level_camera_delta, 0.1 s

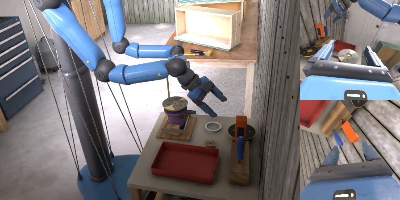R 192 642 969, 66 73 -20, 60 -35 72, 72. L 61 649 1320, -9 6 -99, -100 -2 9, 94. Base. Camera 1720, -6 51 86, 99 11 0

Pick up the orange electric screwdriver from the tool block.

R531496497475475502500 L495499496495504498500 B500500500
